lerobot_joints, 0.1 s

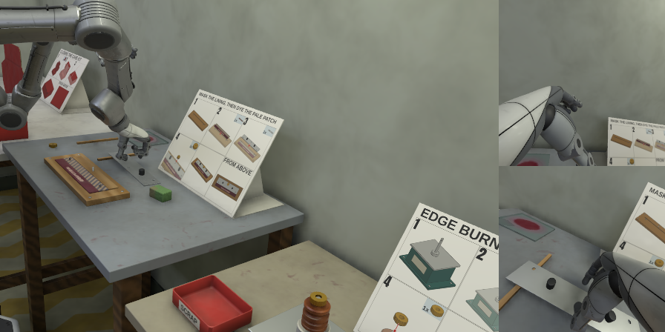R joints 95 37 -114 95 -135 35 -71, 638 -45 36, -2 21 -98, 100 10 0, 22, tips 15 25 123, 17 78 124, 7 47 80, -11 44 71. L joints 33 16 -11 133 19 -84 71, 639 112 346, 41 -73 -55, -91 -31 -26, 104, tips 9 10 133, 25 -112 135, 7 -113 135, -11 -113 131. Torso joints 774. Camera 199 -1450 558, 51 79 -34, 86 -51 9
{"right_j1.pos": 94.6, "right_j2.pos": 37.3, "right_j3.pos": -114.4, "right_j4.pos": 94.6, "right_j5.pos": -134.8, "right_j6.pos": 35.3, "right_j7.pos": -70.8, "right_grip.pos": 21, "right_thumb_x.pos": 15.4, "right_thumb_y.pos": 24.5, "right_thumb_z.pos": 122.6, "right_index_x.pos": 17.0, "right_index_y.pos": 77.6, "right_index_z.pos": 124.0, "right_middle_x.pos": 6.7, "right_middle_y.pos": 47.3, "right_middle_z.pos": 80.5, "right_ring_x.pos": -10.7, "right_ring_y.pos": 43.5, "right_ring_z.pos": 71.3, "left_j1.pos": 32.8, "left_j2.pos": 16.1, "left_j3.pos": -10.6, "left_j4.pos": 133.1, "left_j5.pos": 18.8, "left_j6.pos": -83.7, "left_j7.pos": 71.3, "left_grip.pos": 100, "left_thumb_x.pos": 8.8, "left_thumb_y.pos": 9.9, "left_thumb_z.pos": 133.1, "left_index_x.pos": 24.9, "left_index_y.pos": -112.5, "left_index_z.pos": 134.8, "left_middle_x.pos": 6.5, "left_middle_y.pos": -112.5, "left_middle_z.pos": 135.3, "left_ring_x.pos": -11.3, "left_ring_y.pos": -113.2, "left_ring_z.pos": 131.3, "t1.pos": 773.5}

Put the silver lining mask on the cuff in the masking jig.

{"right_j1.pos": 94.6, "right_j2.pos": 37.3, "right_j3.pos": -114.4, "right_j4.pos": 94.6, "right_j5.pos": -134.8, "right_j6.pos": 35.3, "right_j7.pos": -70.8, "right_grip.pos": 22, "right_thumb_x.pos": 15.4, "right_thumb_y.pos": 22.3, "right_thumb_z.pos": 122.1, "right_index_x.pos": 17.0, "right_index_y.pos": 78.1, "right_index_z.pos": 124.0, "right_middle_x.pos": 6.7, "right_middle_y.pos": 47.3, "right_middle_z.pos": 80.6, "right_ring_x.pos": -10.8, "right_ring_y.pos": 43.5, "right_ring_z.pos": 71.4, "left_j1.pos": 32.8, "left_j2.pos": 16.1, "left_j3.pos": -10.6, "left_j4.pos": 133.1, "left_j5.pos": 18.8, "left_j6.pos": -83.7, "left_j7.pos": 71.3, "left_grip.pos": 100, "left_thumb_x.pos": 8.8, "left_thumb_y.pos": 9.9, "left_thumb_z.pos": 133.1, "left_index_x.pos": 24.9, "left_index_y.pos": -112.5, "left_index_z.pos": 134.8, "left_middle_x.pos": 6.5, "left_middle_y.pos": -112.5, "left_middle_z.pos": 135.3, "left_ring_x.pos": -11.3, "left_ring_y.pos": -113.2, "left_ring_z.pos": 131.3, "t1.pos": 773.5}
